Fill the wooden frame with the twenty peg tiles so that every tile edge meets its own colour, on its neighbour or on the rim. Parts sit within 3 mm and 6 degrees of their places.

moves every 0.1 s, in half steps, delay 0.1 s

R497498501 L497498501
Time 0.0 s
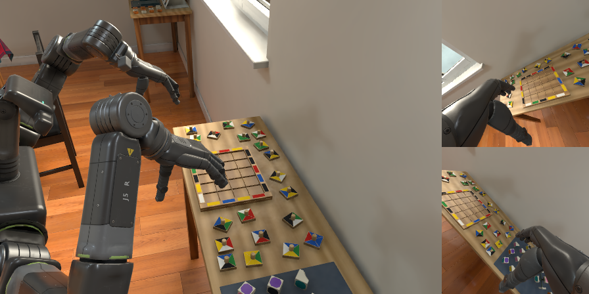C536 R482620381500600500588500548096t515488623i521606624m504606625r487607622l472604602e453622311 L454622467500600500412500452096t515512623i521394624m504394625r487393622l472396602e379602508

R496492500 L496492500
R494480499501500498500e510496507 L494480499501500498500e512502502
R492464498e512486511 L490464497e515496501
R492454498e508474511 L490454497e514484496
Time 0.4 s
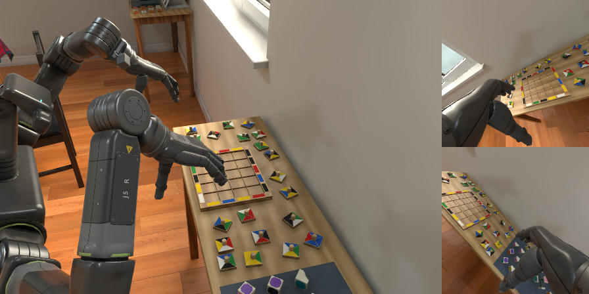C536 R482617381500600501588499548096t515488623i521606624m504606625r487607622l472604602e453622311 L453619467500600500412501452096t515512623i521394624m504394625r487393622l472396602e380602508

R492446498e508466515 L494448499e514480491
R495444502e506462514 L497446501501500498500e510474490
R496452503501500498500e501462507 L499452502e503470490
R497458501e496464503 L497458501e500470491
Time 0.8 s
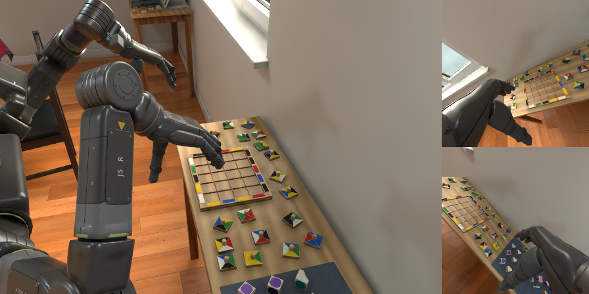C536 R481606380501600501588499548096t515488623i521606624m504606625r487607622l472604602e455615314 L453608466501600501412502452096t515512623i521394624m504394625r487393622l472396602e382597506

R497458501e495464504 L497460501e500472491
R499464502e497466505 L497464501e499474493
R499464502e497466505 L498464504e499474493
R499460502e497464505 L498460504e500472491
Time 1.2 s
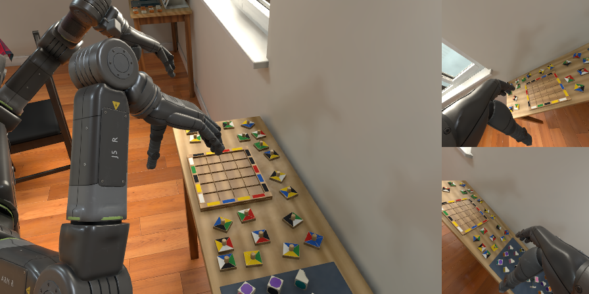C536 R481598380501600501588499548096t515488623i521606624m504606625r487607622l472604602e454608315 L453600466501600501412501452096t515512623i521394624m504394625r487393622l472396602e382591504

R497462501e495464504 L497462501e500472491
R496462503e497466505 L497462501e501472489
R499464502e499468506 L499466502e502476492
R499460502499500502500e498464508 L499462502499500502500e503472490
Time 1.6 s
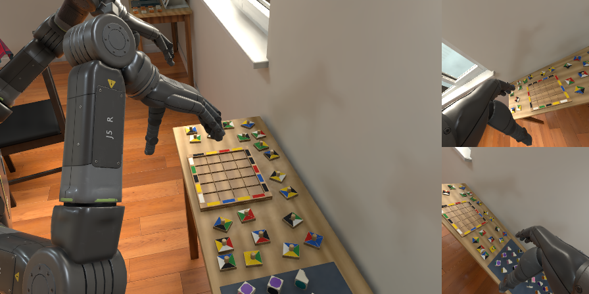C536 R481590381501600501588499548096t515488623i521606624m504606625r487607622l472604602e453600316 L453592466501600501412502452096t515512623i521394624m504394625r487393622l472396602e382585502

R499458502e498462508 L499458502e503470490
R498456504e499464511 L499458502e504472488
R501462503e501470512 L501462503e506478489
R501468503e503476511 L500468504e507484490
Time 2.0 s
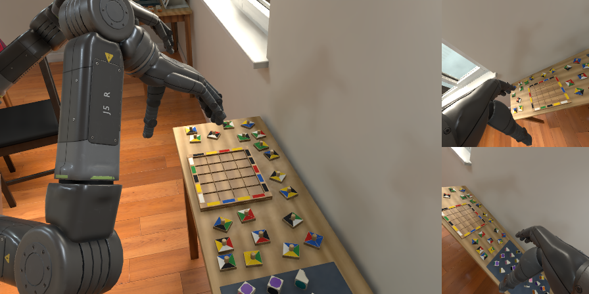C536 R482582381500600501588499548096t515488623i521606624m504606625r487607622l472604602e453592317 L453584466500600501412500452096t515512623i521394624m504394625r487393622l472396602e382579500

R501478503e502482508 L500478504e509492496
Re506496510 L499492502499500502500e511504497
R498496504 Le509508496
R497500501497500501500 L497502501
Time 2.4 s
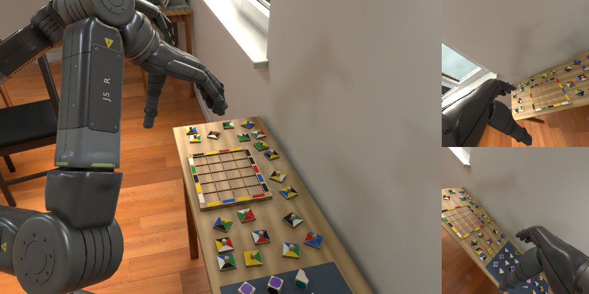C536 R482579381500600501588500548096t515488623i521606624m504606625r487607622l472604602e453589319 L454581467499600500412500452096t515512623i521394624m504394625r487393622l472396602e384577499

hold
R496494500500500500500
hold
B505502496
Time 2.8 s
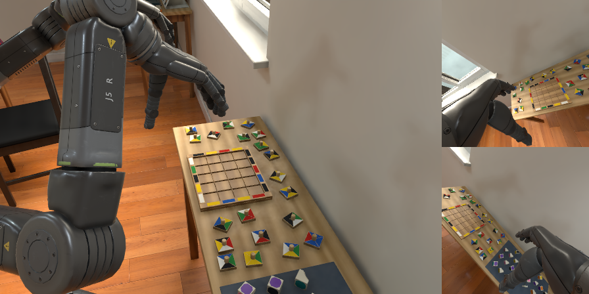C536 R483579381500600500588500548096t515488623i521606624m504606625r487607622l472604602e453589319 L454581467499600500412499452096t515512623i521394624m504394625r487393622l472396602e385578499

B514505489
B527508479
B538511471
B547514465
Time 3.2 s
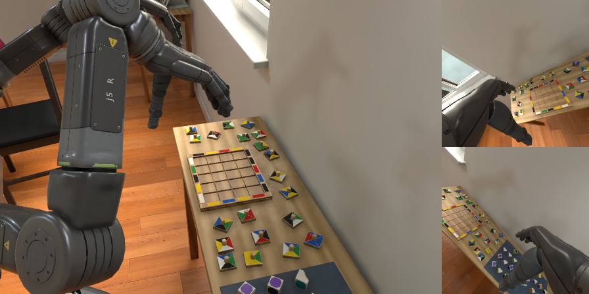C536 R486578380500600501590500544096t515488623i521606624m504606625r487607622l472604602e455589320 L461580467500600500410500456096t515512623i521394624m504394625r487393622l472396602e392578502

B554516460
B556517458
B555516457
B551515460
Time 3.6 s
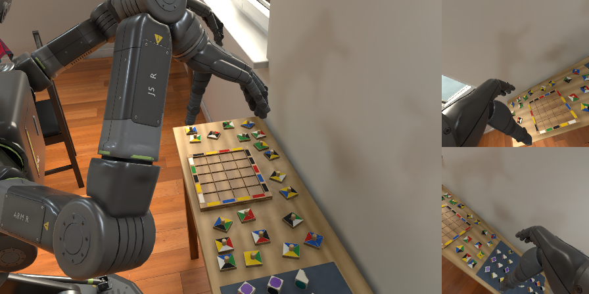C536 R502579381500600500594500533096t515488623i521606624m504606625r487607622l472604602e462589324 L488581471499600500406499467096t515512623i521394624m504394625r487393622l472396602e420578512

B546513465
B537511471
B527508479
B514505489
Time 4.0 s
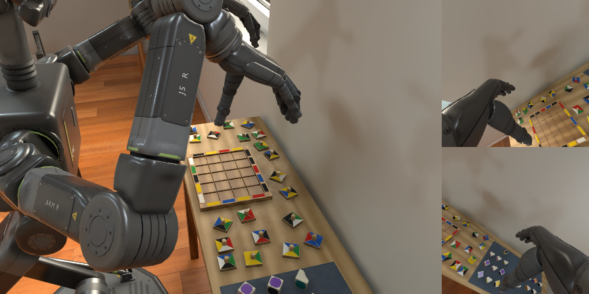C536 R514579379499600500597501524096t515488623i521606624m504606625r487607622l472604602e468589326 L508581469499600500403499476096t515512623i521394624m504394625r487393622l472396602e447578517

hold
hold
hold
hold
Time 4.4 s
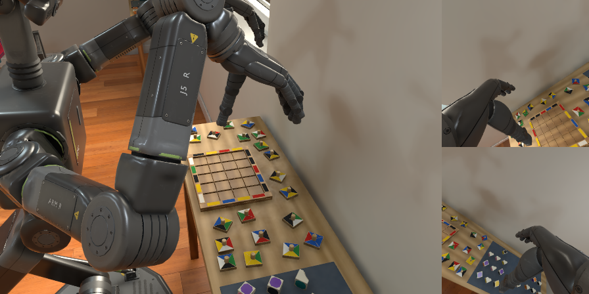C536 R513578378500600500597500523096t515488623i521606624m504606625r487607622l472604602e469589327 L509580469500600500403500478096t515512623i521394624m504394625r487393622l472396602e452578518

hold
R503500506
hold
hold
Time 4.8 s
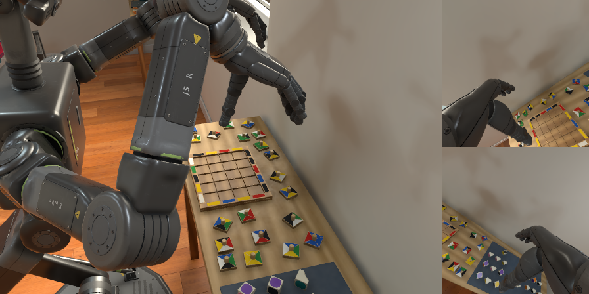C536 R515579379499600500597500523096t515488623i521606624m504606625r487607622l472604602e470589327 L510581469499600500403499477096t515512623i521394624m504394625r487393622l472396602e452578518

hold
hold
hold
Li499500500m500507500r500502500
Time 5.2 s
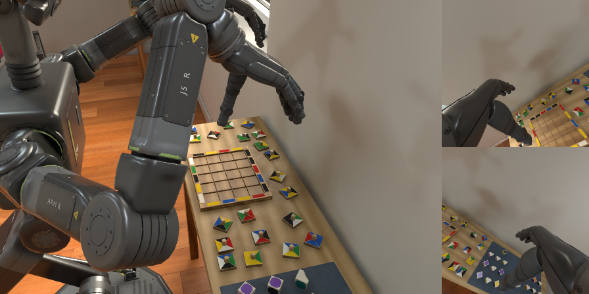C536 R514578379500600500597500522096t515488623i521606624m504606625r487607622l472604602e470589327 L509581469500600500403500477096t515512623i521394624m504394625r487393622l472396602e452578518

Li497500500m500533494r500520501l501508504
Li495500500m501555473r501551487l503537506
Lm502550457r502562457l507561486
Li497500500m502526461r502540448l506552460
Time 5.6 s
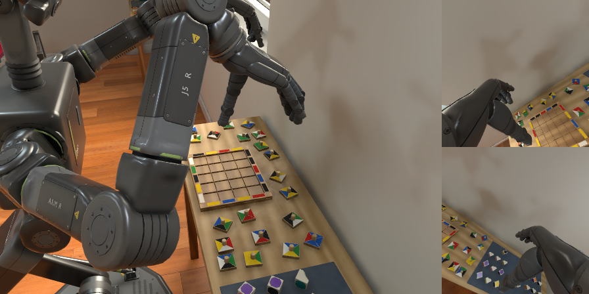C536 R514579379500600500597500523096t515488623i521606624m504606625r487607622l472604602e470589327 L510581469499600500403499477079t515512623i517395624m505441608r488434616l474422609e452578518

Lm501508479r502514464l504525456
Lm500502493r501501487
Lm500500495
Lr500499496l500500495
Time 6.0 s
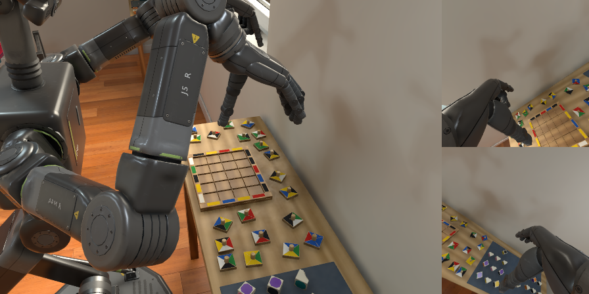C536 R514578379500600500597500523096t515488623i521606624m504606625r487607622l472604602e470589327 L510581469499600500403500477071t515512623i515395624m506457578r490460570l479462564e452578518

Ri499500500m500493500r500499500 Ll500499497
Ri497500500m500467494r500480501l501492504 Lr500500498l500500498
Ri495500500m501445473r501448487l503463506
Ri495500500m502450457r502438457l507439486
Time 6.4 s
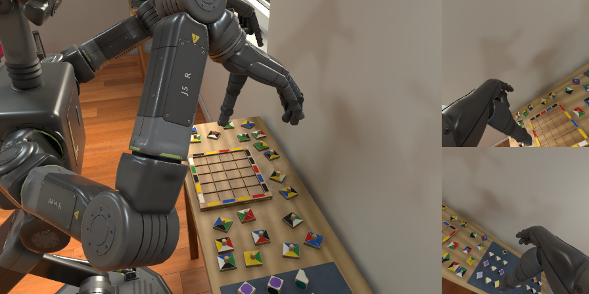C536 R514578379500600500597500523091t515488623i519606624m504583622r487593623l472599605e470589327 L510581469499600500403500477072t515512623i515395624m506456574r490460566l478461560e452578518

Rm502474461r502460447l506448460
Rl504475456
Rm500498493r501499488l500496471
Rm500499495r500500498l500500492
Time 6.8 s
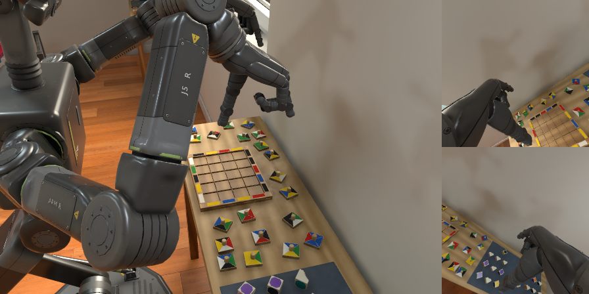C536 R514578379500600500597500522072t515488623i515605624m506544579r490540569l479538567e470589327 L510581469499600500403500477072t515512623i515395624m506456574r490460567l478461560e452578518

Rr500500498l501500498
Rr500501497l501500498
Rr500500498l500501498
Rr500500498
Rr500500499
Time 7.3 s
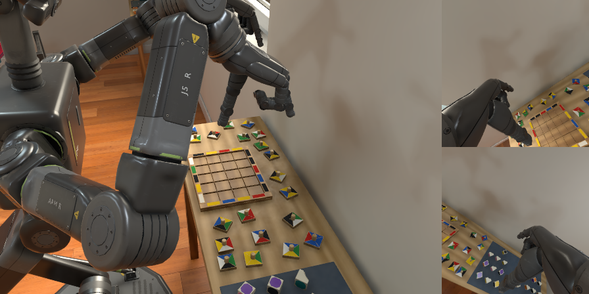C536 R514578379500600500597500523071t515488623i515605624m506543574r490540566l479539560e470589327 L510581469499600500403500477072t515512623i515395624m506456574r490460567l478461560e452578518

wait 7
R495512504t500501500i500496501e492502489 L497512496500504500500t500499500i500505501e496500507
R493530505t500506502i500488502e481506476 L498530490500508500500t500494501i500511501e494502515
R489554508500498500500t500511501i500483501e471514464 L500554482500514500500t500489501i500515501e492508523
R487574511500496500500t500515501i500486501e470526459 L502574474498520499500t500485501i500513500e498528524
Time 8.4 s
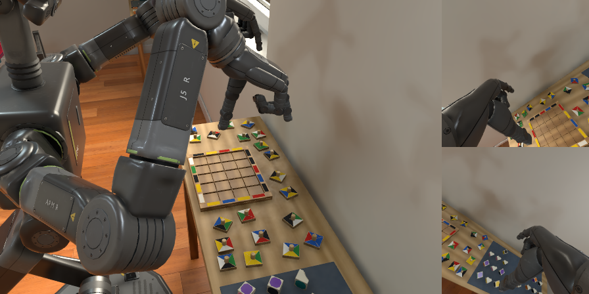C536 R514582379500600500597500522067t515490624i515600625m506543574r490540566l478539560e468590325 L510584468499600501402500480066t515510623i515401625m506456574r490460567l478461560e451578520

R485596515500496500500i500489500e471544460 L504594466498526499500t500487500i500513500e509552521
R483608518500496500500t500510500i500488500e472548463 L505606460500530500500t500488500i500513500e515562515
R482612517500496500500t500511500i500489500 L506610455500532500500t500487500i500513500
R482612517500494500500t500511500i500488500 L504608454498532499500t500487500i500512500
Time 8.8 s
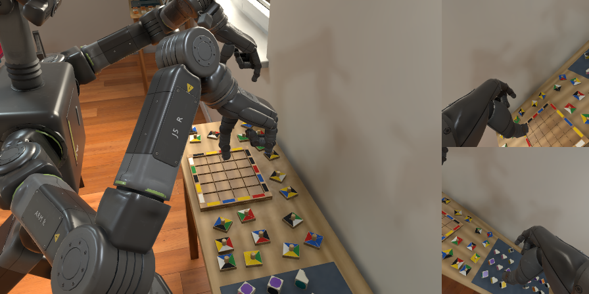C536 R511601382500600500597500525042t515505625i515582626m506543574r490540566l478539560e462597317 L511603461500600501400500498041t515493624i515419625m506456574r490460567l478461560e452587524

R479610518t500510500i500488500 L504606454498534499500t500489500i500512500
R479612518500496500500t500509500i500494500 L504610454500534500500t500491500i500504500
R481610519501494498500t500509500i500495500 L506608455500534500500t500491500i500504500
R482614517t500510500 L506610455498532499500t500500499i500503500r500500499l500499499e505564491
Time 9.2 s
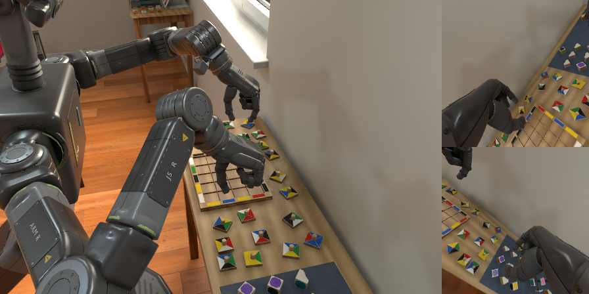C536 R508625385500600499596500528022t515518625i515568626m506543574r490540566l478539560e456606311 L513626451500600501402500522020t515479624i515432625m506456574r490460567l478461560e455602524

R483612516500496500500t500502499i500493499m500500499r500500499l500500499 L505608460498530499500t500496499i500509498m500500497r500500497l501499498e503560490
R483614516500496500500t500501500i500499500m500501500r500499500 L505612462498530499500t500497500i500501500m500501500r500499500l501500500e503564486
R485614515500496500500t500501500i500499500r500499500 L504616463498528499500t500498500i500501500e502568483
R487612516500496500500t500507499i500496499m500500499r500500499 L504610466498524499500t500495499i500504499m500500498r500499498l500500498
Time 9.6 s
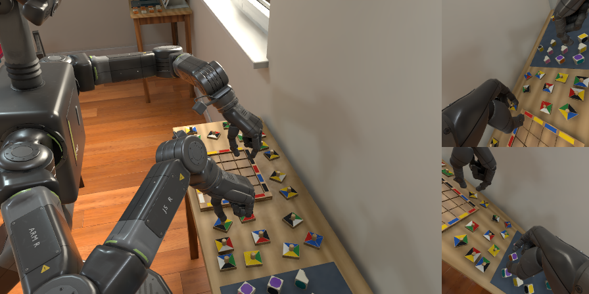C536 R504650388500600500595500532014t515525624i515564625m506543574r490540566l478539559e451612308 L514650441500600500410499544012t515474624i515438624m506456573r490460565l479461559e456615522

R486606513500496500500t500503500i500501500m500500501r500501500l501500500 L502604471500522500500t500501500i500499500m500499501r499500500l499500500
R487598511m500500501 L502598474500520500500t500497500i500502500m500499500l500499500
R491578509501498498500m500500501 L501580480498516499500t500501501i500496501m500500502r500501502l500500502
R492560507 L500562487498510499500t500499500i500501500l501500500
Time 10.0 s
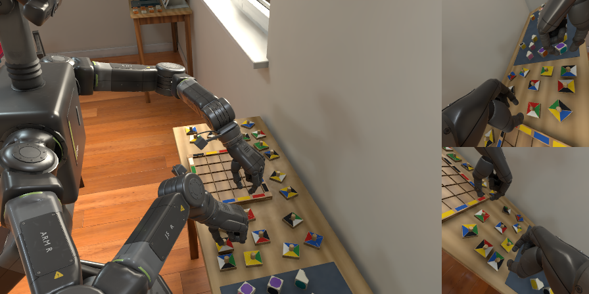C536 R502673391499600500594501534010t515528624i515564625m506544574r490540566l479539559e451619309 L515673434499600500419499559010t515472624i516437625m506456573r490460565l478461559e456628517

R494540503 L500540491499506497500t500501500i500497500l500501500
R496522503 L500520496501504498500
L498508499500502500500i499498500
R499500502
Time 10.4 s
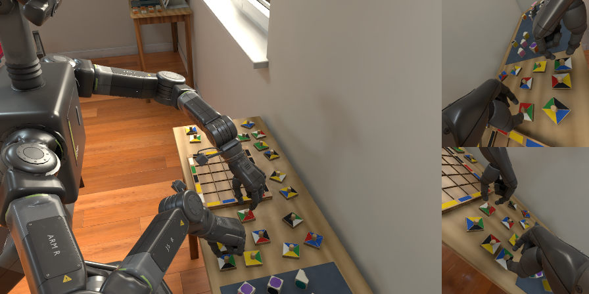C536 R501683392500600500594500535011t515528625i516565626m506544575r490540566l479539559e451623309 L516683432500600500423500563011t515472624i516436625m506457574r490460566l478461559e455633515

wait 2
L499496502
hold
R496496503 L498494504
R496494503
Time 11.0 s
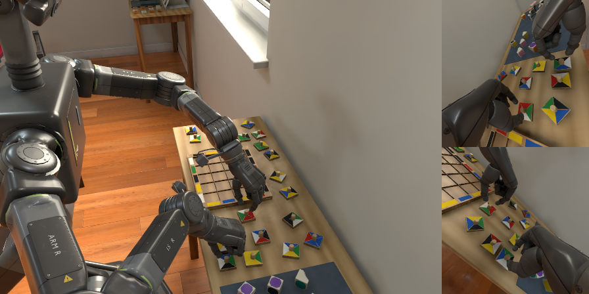C536 R501684392500600500594500535011t515528625i516565626m506544575r490540566l479539559e451623309 L516684432500600500423500564011t515472624i515435625m506457574r490460566l478461559e455634514

hold
L497496501
hold
hold
L497514501e501502498
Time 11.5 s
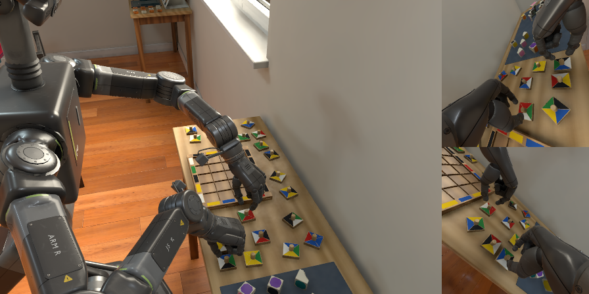C536 R501683392500600500594500535011t515528625i516565626m506544575r490540566l479539559e451623310 L516683432500600500423500564011t515472624i515435625m506457574r490460566l478461559e455633515

L497528501t500498500i500501500e497508496
L497530501t500496501i501503501
L497518501
L497510501t499496500i500505500
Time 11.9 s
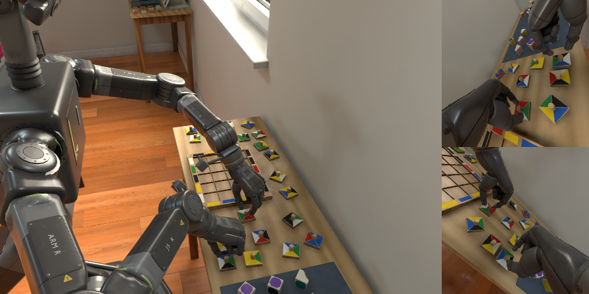C536 R501683392500600500594500535011t515528625i516565626m506544575r490540566l479539559e451623309 L516688432500600500423500564008t515470624i516436626m506457574r490460566l478461559e455635514

Lt500494500i500506500
Li500506500
L497496501t500495500i501506500
L497486501t500496498i501505498r500499499
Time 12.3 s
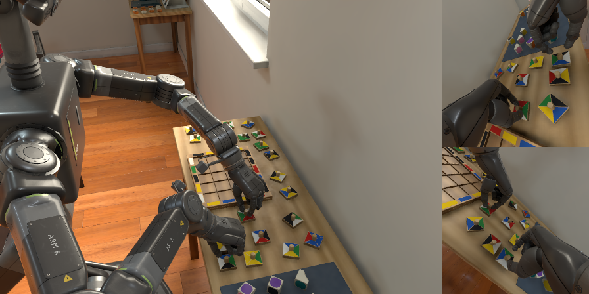C536 R501683392500600500594500535011t515528625i516565626m506544575r490540566l479539559e451623310 L516689432500600500423500564002t515466625i516441626m506457574r490460566l478461559e455636514

L498476504t501493497i502508496m500500497r500500497l501499498
L500462518t501492497l501499497
L501454537501502498500t501490498i501509498m500500497r500500497
L504452565m500500497r500500497l500500498
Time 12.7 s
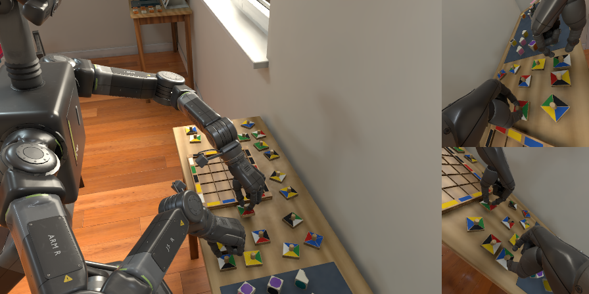C536 R501683392500600500594500535011t515528625i516565626m506544575r490540566l479539559e451623310 L516684434500600500423500564001t515465624i517442625m506456572r490460564l479461557e455634515

L505460589500504500500t501491498m500500497r500500497l500500498
L507470610499506502500e464478576
L508482622m500500497r500499497l501499498e461478574
L508488622500504500500
